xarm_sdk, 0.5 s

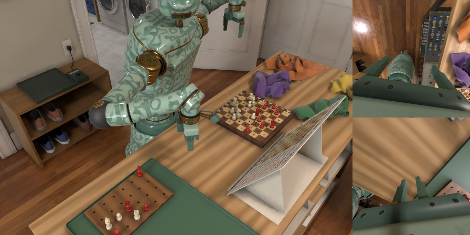R 410 -407 876, -1 0 -100, 53 -85 -1, 24. L 263 428 947, 1 0 -100, 89 -46 1, 110. Base. Camera 742 -1084 1630, -38 67 -64, 88 47 -3
right.set_servo_cartesian([409.6, -406.8, 876.3, -179.6, 0.2, 32.2])
right.set_gripper_position(188)
left.set_servo_cartesian([262.6, 428.1, 946.6, 179.6, 0.0, 62.3])
left.set_gripper_position(850)
base.move(0.0, 0.0, 0.0)

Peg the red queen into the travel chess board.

right.set_servo_cartesian([379.8, -530.4, 871.7, -179.7, 0.2, 31.2])
left.set_servo_cartesian([262.7, 428.1, 946.5, 179.7, 0.0, 62.3])
